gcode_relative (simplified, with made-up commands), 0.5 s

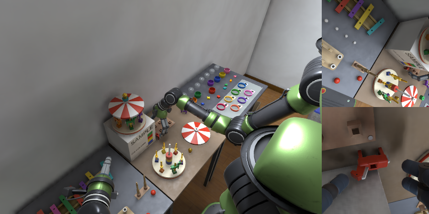R 615 -61 55, -17 41 -90, -98 -2 18, 63, tips 0 -41 145, 12 39 147, -12 39 146. L 437 368 337, 52 -27 -81, 44 -73 52, 126, tips 0 75 145, 12 -74 147, -12 -74 147. Base. Camera 123 457 934, 48 -53 -70, -75 -67 0

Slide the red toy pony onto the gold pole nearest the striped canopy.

T1 G91 G1 X0.0 Y-0.2 Z-18.0 A0.0 B-0.4 C-0.4 S63.0
